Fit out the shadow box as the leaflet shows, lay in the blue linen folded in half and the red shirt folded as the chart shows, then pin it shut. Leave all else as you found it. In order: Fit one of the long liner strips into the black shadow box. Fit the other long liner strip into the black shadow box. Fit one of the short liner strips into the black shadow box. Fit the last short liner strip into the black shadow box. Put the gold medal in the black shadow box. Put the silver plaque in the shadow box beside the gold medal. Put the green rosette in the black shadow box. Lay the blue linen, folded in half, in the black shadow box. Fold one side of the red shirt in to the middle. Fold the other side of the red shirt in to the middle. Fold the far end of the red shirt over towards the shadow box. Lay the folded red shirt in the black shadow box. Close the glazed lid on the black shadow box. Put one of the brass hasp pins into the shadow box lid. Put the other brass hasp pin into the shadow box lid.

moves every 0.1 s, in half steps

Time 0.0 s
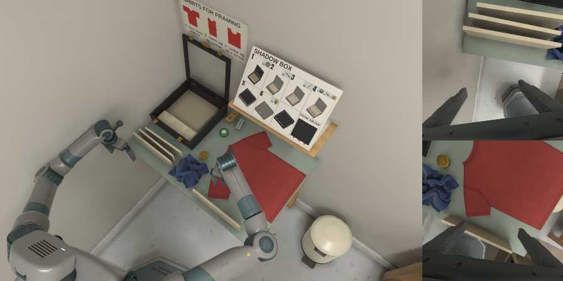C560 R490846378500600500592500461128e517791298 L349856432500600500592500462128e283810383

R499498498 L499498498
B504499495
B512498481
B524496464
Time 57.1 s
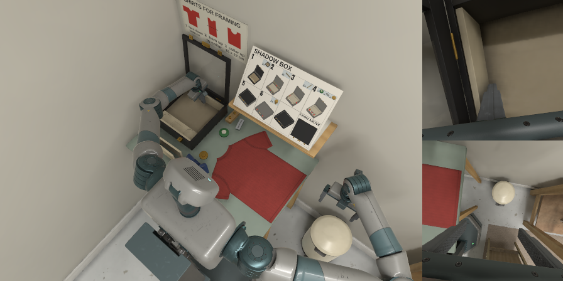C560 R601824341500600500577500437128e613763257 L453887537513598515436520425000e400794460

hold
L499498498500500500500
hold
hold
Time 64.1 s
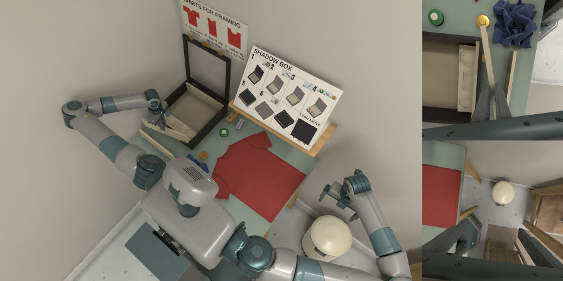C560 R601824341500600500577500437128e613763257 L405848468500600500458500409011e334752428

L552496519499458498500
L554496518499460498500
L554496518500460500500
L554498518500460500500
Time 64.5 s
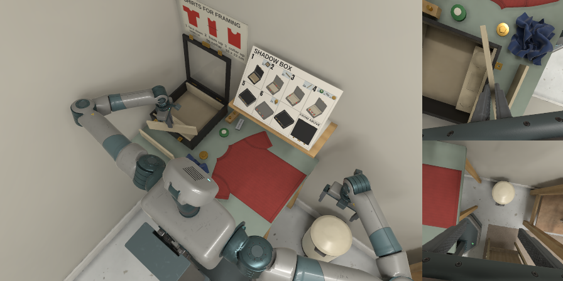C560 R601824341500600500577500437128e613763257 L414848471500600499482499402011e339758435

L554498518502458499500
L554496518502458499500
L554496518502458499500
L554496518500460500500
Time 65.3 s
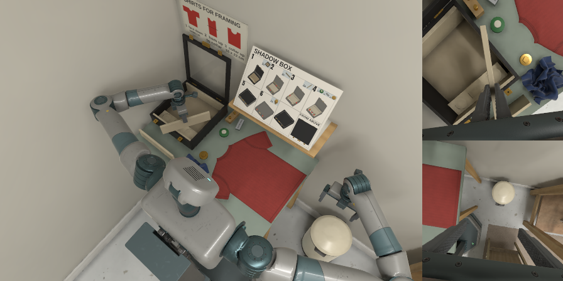C560 R601824341500600500577500437128e613763257 L433847478500600500532500405011e354769446

L554496518501460497500
L552496519502460499500
L554496518500460500500
L554496518500458500500
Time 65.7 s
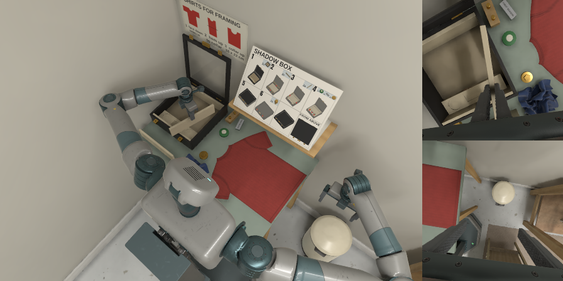C560 R601824341500600500577500437128e613763257 L443847482500600500555500416011e362772451

L554496518499458498500
L554498518501458497500
L555504520502462499500
L558524523500474500500
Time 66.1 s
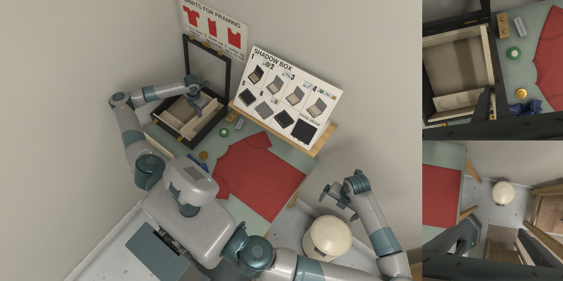C560 R601824341500600500577500437128e613763257 L453848485501600500574500432011e371776456

L560542524500486500500
L543538518
L523520509
hold
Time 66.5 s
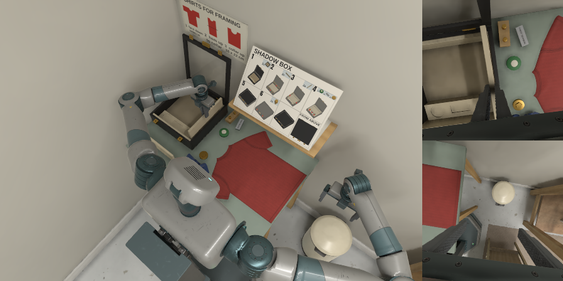C560 R601824341500600500577500437128e613763257 L460854489500600500576500435011e380780458

hold
hold
hold
hold
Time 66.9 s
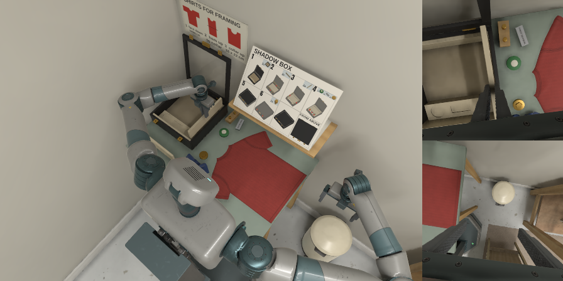C560 R601824341500600500577500437128e613763257 L460854488501600500576500435011e379780458

hold
L499500498
L499502498
L499504498501500502500
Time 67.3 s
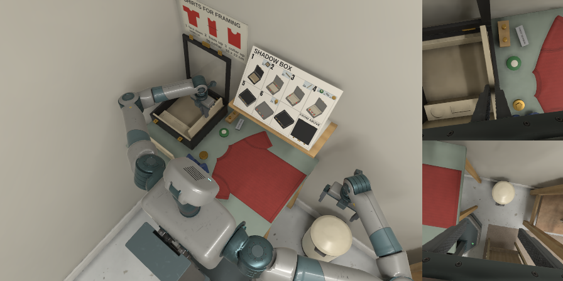C560 R601824341500600500577500437128e613763257 L460854488501600500576500435011e380780458

L499504498
L499504498
L499504498
L499504498
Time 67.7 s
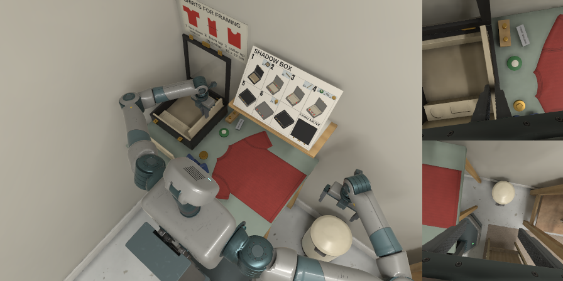C560 R601824341500600500577500437128e613763257 L460855489500600500576500435011e380781458

L499504498
L499504498
L499504498
L499504498
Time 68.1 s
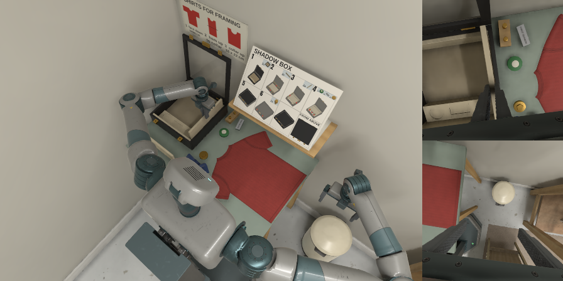C560 R601824341500600500577500437128e613763257 L460856489500600501576500435011e380781458

L497504499498500501500
L497506499
L499498498498500501500
L499496498
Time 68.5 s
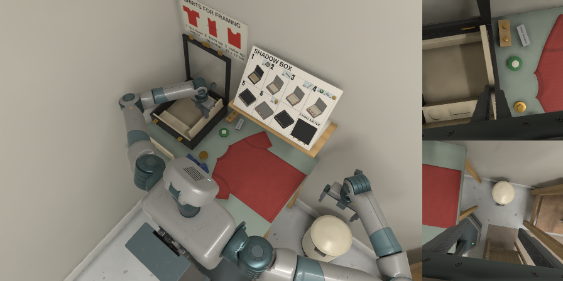C560 R601824341500600500577500437128e613763257 L460857488500600501576500435011e380782458

hold
hold
hold
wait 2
L497494497498500501500
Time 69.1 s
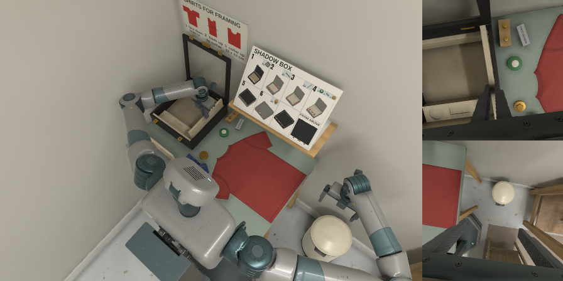C560 R601824341500600500577500437128e613763257 L460856489500600500576500435011e380782458

hold
L497496497
L497500497
L499502496
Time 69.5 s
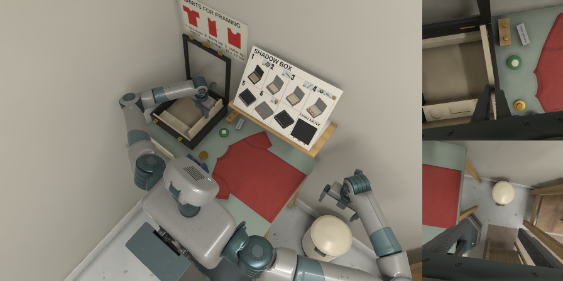C560 R601824341500600500577500437128e613763257 L459856488500600499576500435011e380781458

L499504498
L499504498
L499504498
L499504498
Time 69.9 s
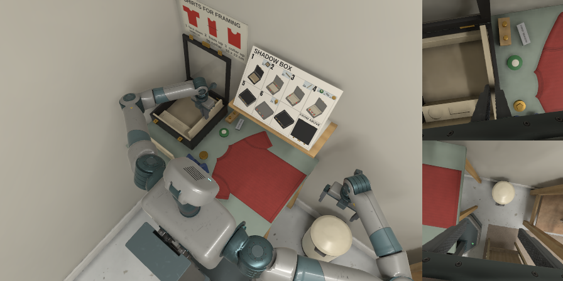C560 R601824341500600500577500437128e613763257 L460857488500600499576500435011e380782458

hold
hold
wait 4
L499500498
L499504498
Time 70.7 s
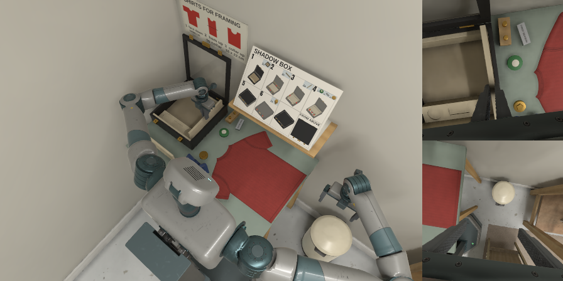C560 R601824341500600500577500437128e613763257 L460858488500600499576500435011e380782458

L499506498
L499508498
L499508498
L499508498
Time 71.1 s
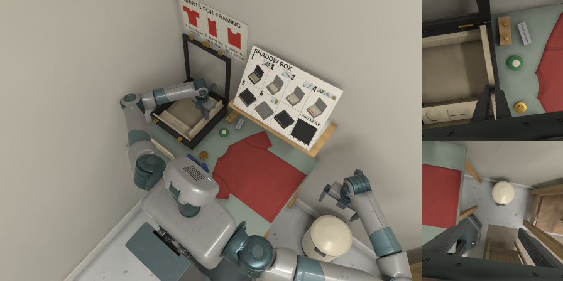C560 R601824341500600500577500437128e613763257 L460860488500600499576500435011e381783458

L499508498
L499508498
L499508496
L499508498
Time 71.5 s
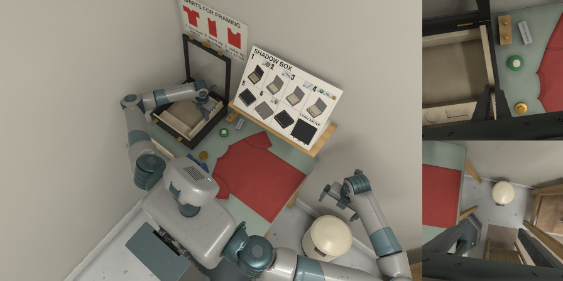C560 R601824341500600500577500437128e613763257 L460862488500600499576500435011e381784458

L499508498
L499508498
L499508498
L499508498
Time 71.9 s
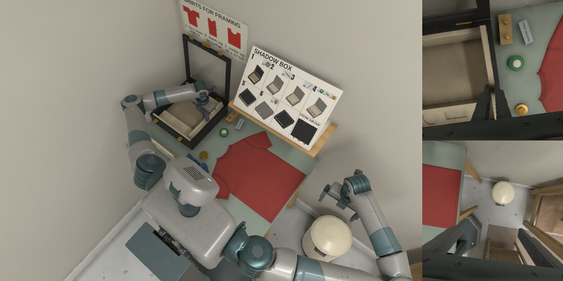C560 R601824341500600500577500437128e613763257 L460864488500600499576500435011e381784458

L499508498
L499510498
L497510499
L497508499
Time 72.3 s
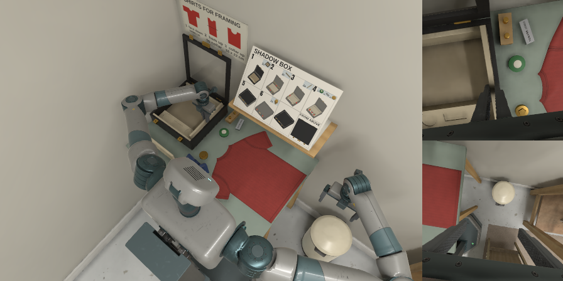C560 R601824341500600500577500437128e613763257 L460866488500600499576500435011e381785458

L497508497
L499508496
L499508498
L500508500502500499500
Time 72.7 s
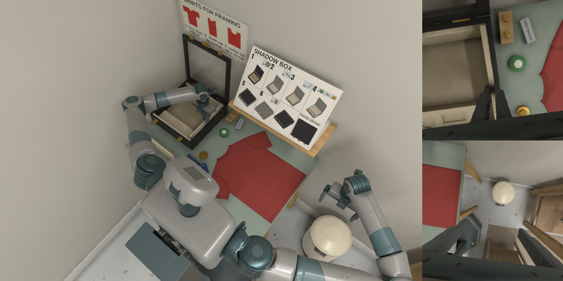C560 R601824341500600500577500437128e613763257 L460867488500600499576500435011e382786457

L499508498
L499508498
L497506499
hold
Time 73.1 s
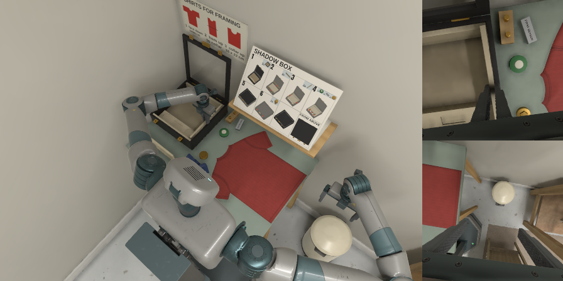C560 R601824341500600500577500437128e613763257 L460869488500600500576500435011e382787457

hold
L499498498
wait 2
L499498498500500500510
L499498498500500500508
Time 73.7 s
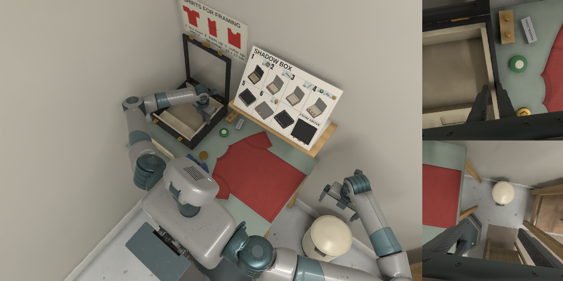C560 R601824341500600500577500437128e613763257 L460869488500600500576500435021e382787457

hold
hold
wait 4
L486472492500502500504
L472448489500506500500
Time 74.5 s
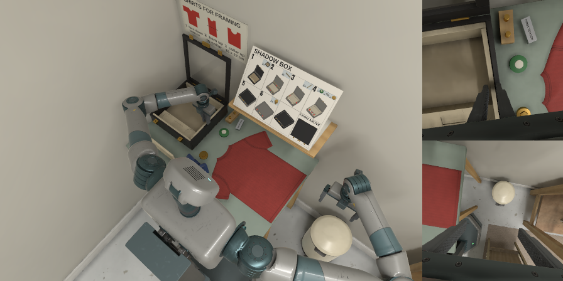C560 R601824341500600500577500437128e613763257 L459869488500600500576500435019e381787457

L455448483500518500500
L445466478500530500500
L437486475500538500500
L435492475500542500500
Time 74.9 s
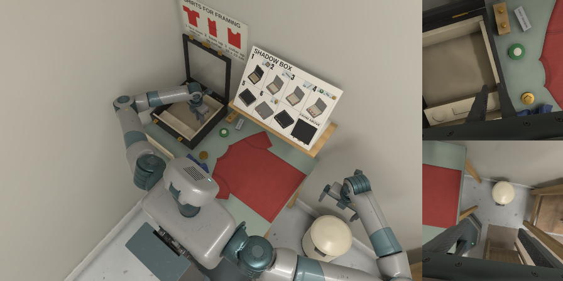C560 R601824341500600500577500437128e613763257 L451862485500600500565500424023e372781455

L435496475500542500500
L435496475498542501500
L436496473498542501500
L436496473500542500500
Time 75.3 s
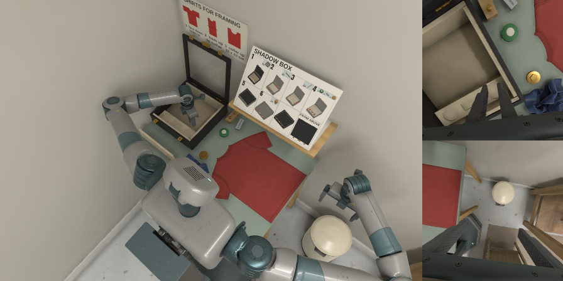C560 R601824341500600500577500437128e613763257 L440861481500600500544500410023e362777450

L434496474500542500500
L434496474500542500503
L436496473498542501500
L436496473498542501500
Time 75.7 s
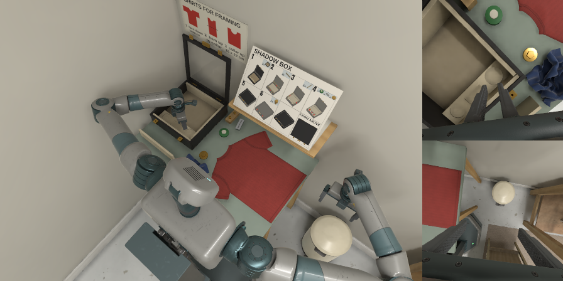C560 R601824341500600500577500437128e613763257 L428861477500600500519500402026e352771445

L434496474500542500500
L435496475500542500500
L434496474500542500500
L434496474500542500500
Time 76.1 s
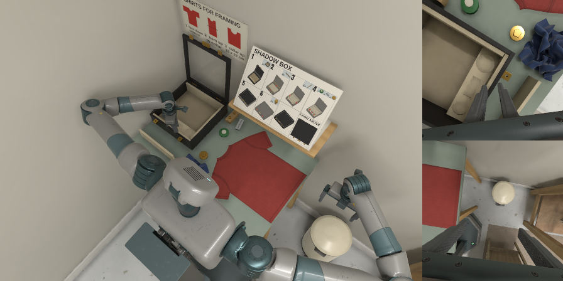C560 R601824341500600500577500437128e613763257 L417860472500600500494500400026e344764439

L436494473500542500500
L436496473500542500500
L437496475500544500500
L435496475500542500500
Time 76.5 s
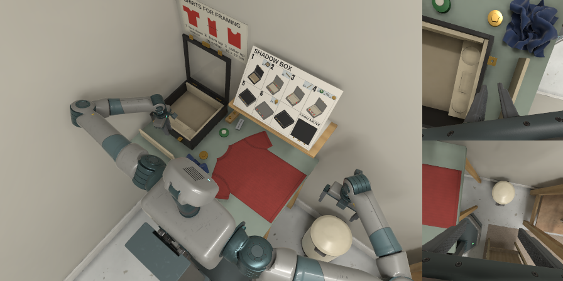C560 R601824341500600500577500437128e613763257 L406860468500600500468500405026e337757432

L435496475500542500500
L434496474500542500503
L436498473500542500500e472464461
L439502474500540500500
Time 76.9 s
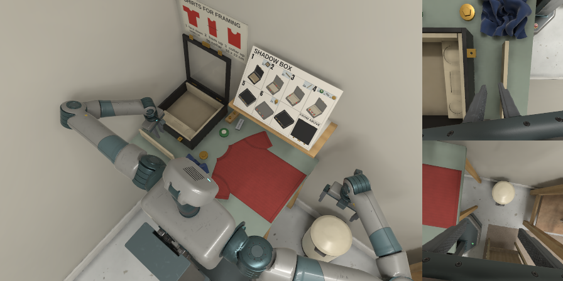C560 R601824341500600500577500437128e613763257 L394860464500600500445500417029e332749425

L447524478500530500500
L456552480498518501500
L473576485
L486584490
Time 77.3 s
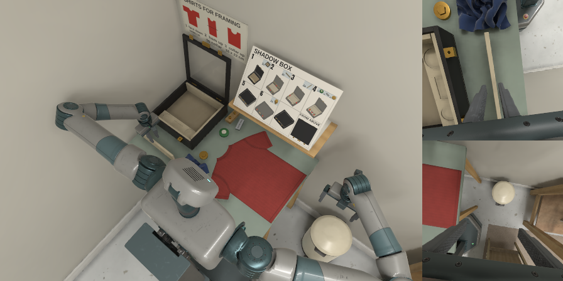C560 R601824341500600500577500437128e613763257 L386867461500600500434500425029e331748424

L494562496
hold
hold
hold
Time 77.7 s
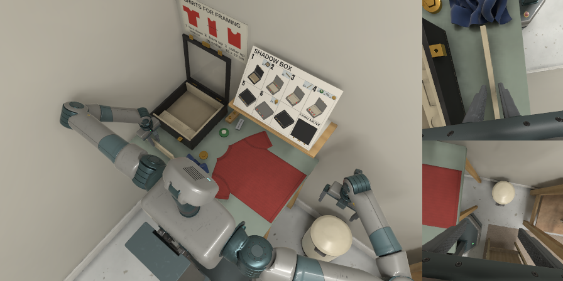C560 R601824341500600500577500437128e613763257 L386875461500600499434499425029e332751426

hold
L499498498502500499471
hold
hold
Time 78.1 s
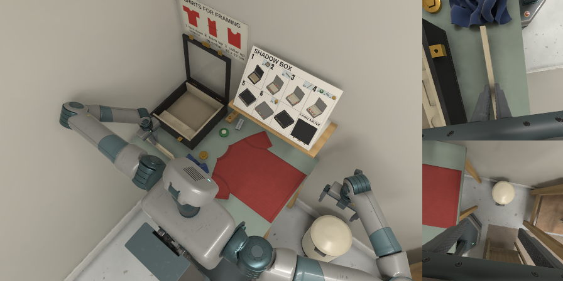C560 R601824341500600500577500437128e613763257 L386875460500600500434500425011e332751426

hold
hold
hold
L501462497
L503424497
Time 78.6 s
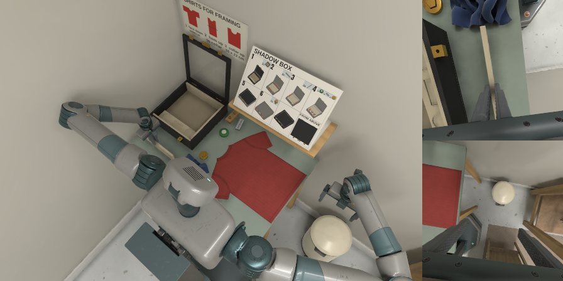C560 R601824341500600500577500437128e613763257 L386872461500600500434500425011e332750426

L505396496
L507390495500500500500e479464461
L508396499500498500500
L509410507500494500500
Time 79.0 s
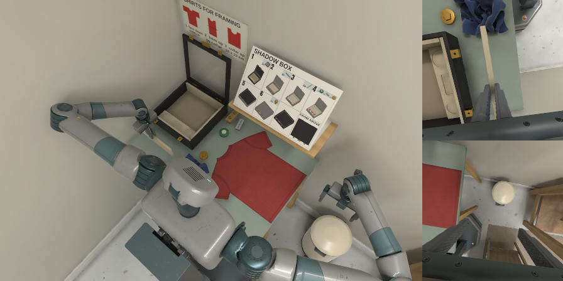C560 R601824341500600500577500437128e613763257 L387854460500600501434500425011e328743419

L513438523500482500500
L518466536502472499500
L520486546503464501500
L519494550504460500500
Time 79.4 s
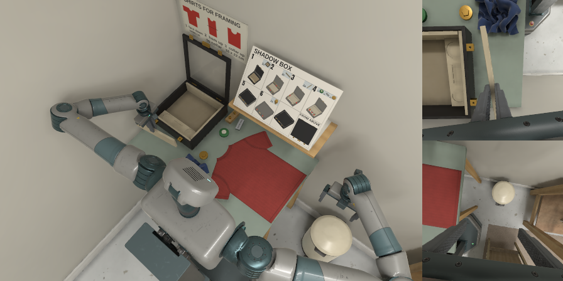C560 R601824341500600500577500437128e613763257 L390848467499600501448501415011e328743419

L520496552504460500500
L522496552504460500500
L522496552504460500500
L522498552504460500500
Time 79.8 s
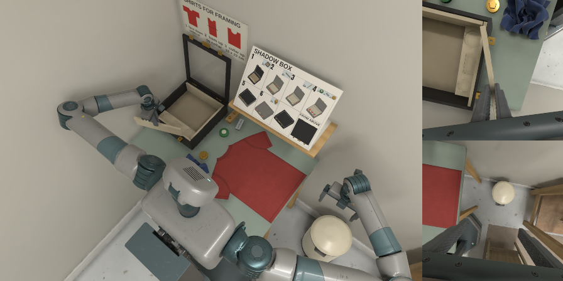C560 R601824341500600500577500437128e613763257 L394848476499600503470502404011e332748425

L520498552504460500500
L520496552504460500500
L522496552504460500500
L522496552504460500500
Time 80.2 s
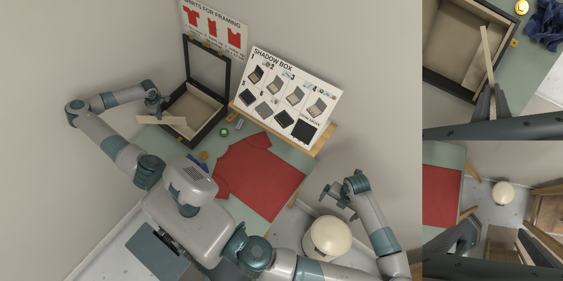C560 R601824341500600500577500437128e613763257 L397848486497600504495504400011e336754430

L521496550504460500500
L521496550504460500500
L521496550504460499500
L519496550504460500500
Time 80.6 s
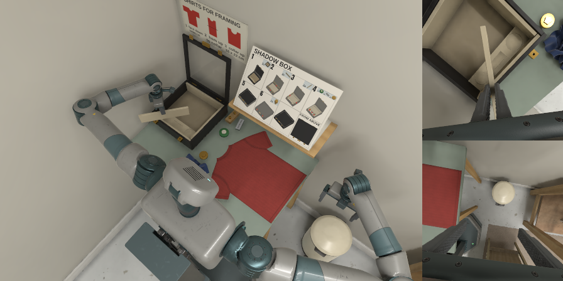C560 R601824341500600500577500437128e613763257 L401848495496600505519506402011e341759436

L520496552504460500500
L522496552504460500500
L522496552504460500500
L521496550504460500500
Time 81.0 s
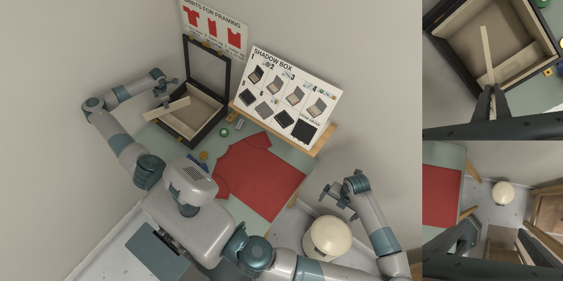C560 R601824341500600500577500437128e613763257 L405847505495600506543508410011e347765441

L519496550504460500500
L521496550504460500500e548520535
L521496550504460500500e550520535
L520496552504462500500
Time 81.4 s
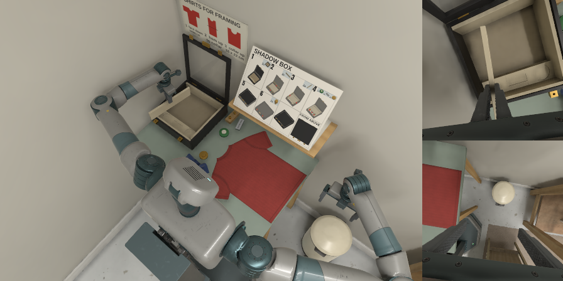C560 R601824341500600500577500437128e613763257 L409847514493600507563510423011e355769447

L514500554504464500500
L510506560504468500500
L500516573
L489524577503490501500
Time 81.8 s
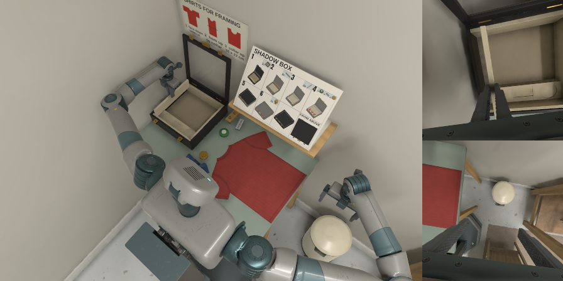C560 R601824341500600500577500437128e613763257 L410849526491599507575511435011e364773452

L487522556
L492510529
hold
hold
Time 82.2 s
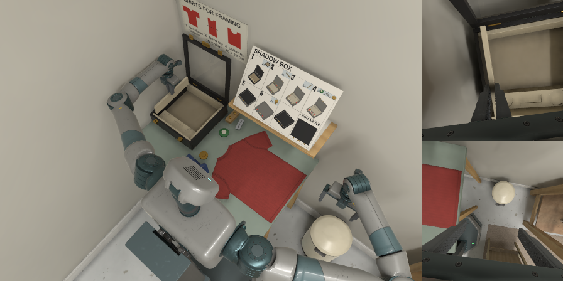C560 R601824341500600500577500437128e613763257 L409852531491599507576512436011e369775455

hold
hold
hold
L499498498
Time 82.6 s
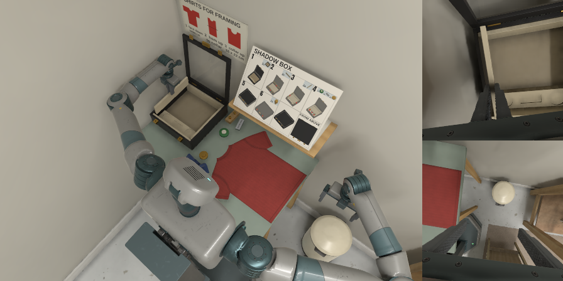C560 R601824341500600500577500437128e613763257 L409852531491599507576512436011e369775455

L497498499
L494500502
L493502505
L493504505499502498500
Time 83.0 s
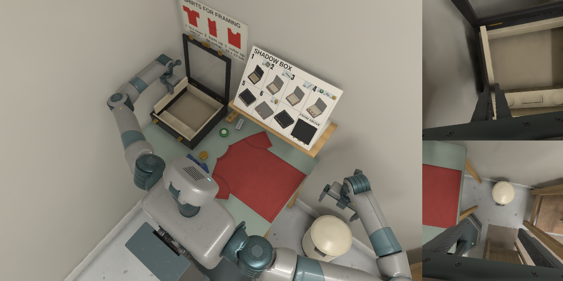C560 R601824341500600500577500437128e613763257 L408852532491599507576511436011e369776455

L493504505
L493502503
L493502503
L491502504
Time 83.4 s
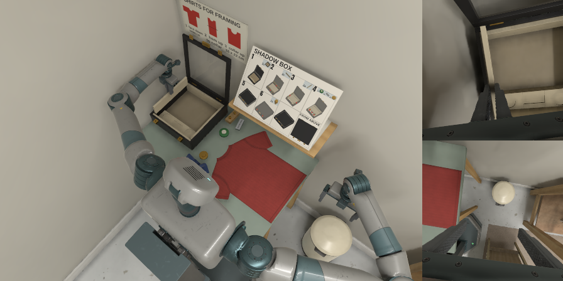C560 R601824341500600500577500437128e613763257 L407854533492599507575511435011e370776455

L493504503
L494504502
L496502501
hold
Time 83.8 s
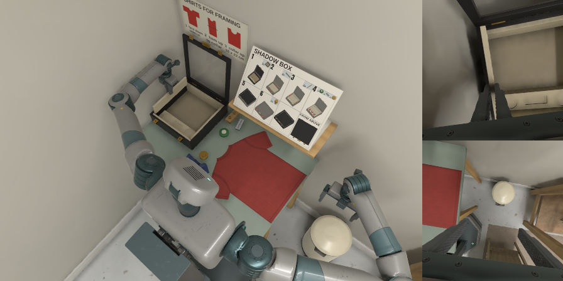C560 R601824341500600500577500437128e613763257 L406855534492599507575511435011e370777455

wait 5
L499498496
L499500496
L499502496
L499502496
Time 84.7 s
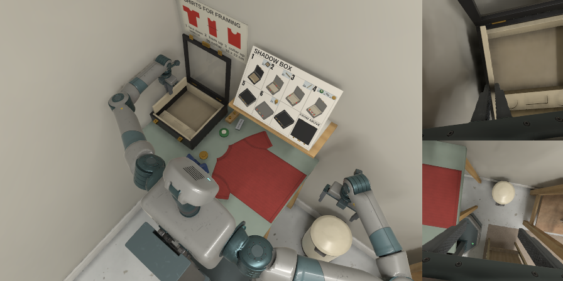C560 R601824341500600500577500437128e613763257 L406855534492599507575511435011e370777455

L499502496
L499502498
L499502498
L499502498
